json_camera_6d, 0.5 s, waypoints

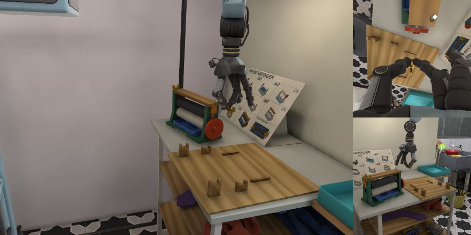R 189 -53 1007, -1 94 34, 82 -18 54, 1, tips 0 -14 175, 30 95 177, 0 10 178, -30 96 176. Camera 471, 3 -94 -33
{"arm": {"position": [0.189, -0.053, 1.007], "rotation": [-0.565, -0.284, 0.774, 0.825, -0.181, 0.536], "gripper": 0.001, "thumb": [0.000, -0.014, 0.175], "index": [0.030, 0.095, 0.177], "middle": [0.000, 0.010, 0.178], "ring": [-0.030, 0.096, 0.176]}}

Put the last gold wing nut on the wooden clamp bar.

{"arm": {"position": [0.173, -0.098, 1.059], "rotation": [-0.827, -0.208, 0.523, 0.562, -0.273, 0.781], "gripper": 0.000, "thumb": [0.000, -0.006, 0.172], "index": [0.030, 0.095, 0.177], "middle": [0.000, -0.003, 0.172], "ring": [-0.030, 0.096, 0.176]}}
